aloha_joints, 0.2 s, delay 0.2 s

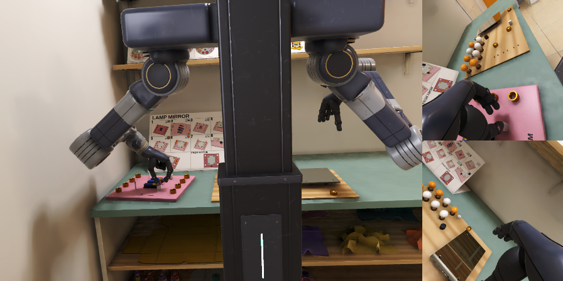R joints 88 44 -62 123 59 -86 -5, 418 -309 256, 14 3 -99, 96 26 14, 96, tips 15 -12 123, 21 106 124, 4 106 125, -13 107 122, -28 104 102. L joints 80 51 -84 78 88 -76 -77, 435 329 65, 1 -1 -100, -36 93 -2, 19, tips 15 -29 125, 24 -63 125, 6 -63 125, -10 -42 57, -22 -42 52. Torso joints 621. Base. Camera -778 53 460, 98 6 -20, 5 -100 -6
[1.389, 0.894, -1.458, 1.362, 1.527, -1.331, -1.348, 0.20, 0.015, -0.029, 0.125, 0.024, -0.063, 0.125, 0.006, -0.063, 0.125, -0.010, -0.042, 0.057, -0.022, -0.042, 0.052, 1.530, 0.761, -1.086, 2.138, 1.023, -1.505, -0.084, 1.00, 0.015, -0.012, 0.123, 0.021, 0.106, 0.124, 0.004, 0.106, 0.125, -0.013, 0.107, 0.122, -0.028, 0.104, 0.102, 0.621, 0.000, 0.000, 0.000]

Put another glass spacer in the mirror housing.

[1.470, 0.785, -1.601, 1.706, 1.268, -1.190, -0.862, 0.32, 0.015, -0.024, 0.125, 0.024, -0.069, 0.125, 0.007, -0.069, 0.125, -0.010, -0.041, 0.063, -0.021, -0.040, 0.057, 1.527, 0.764, -1.084, 2.138, 1.024, -1.506, -0.082, 1.00, 0.015, -0.012, 0.123, 0.021, 0.106, 0.124, 0.004, 0.106, 0.125, -0.013, 0.107, 0.122, -0.028, 0.104, 0.102, 0.621, 0.000, 0.000, 0.000]
